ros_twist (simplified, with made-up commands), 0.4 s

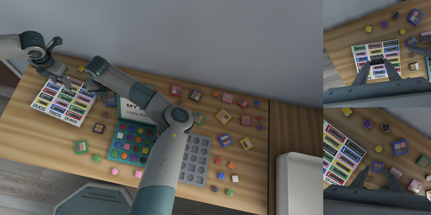R 638 -22 50, 2 0 -100, 26 -96 1, 62. L 641 175 120, 1 -1 -100, -24 -97 1, 51. Camera 251 -254 978, 38 -2 -93, 14 -99 7

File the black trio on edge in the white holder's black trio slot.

right_twist: {linear: {x: 0.003, y: 0.000, z: -0.009}, angular: {x: -0.01, y: 0.02, z: -0.07}}
right_gripper: {position: 0.062}
left_twist: {linear: {x: 0.000, y: 0.000, z: 0.000}, angular: {x: 0.00, y: 0.00, z: 0.00}}
left_gripper: {position: 0.046}
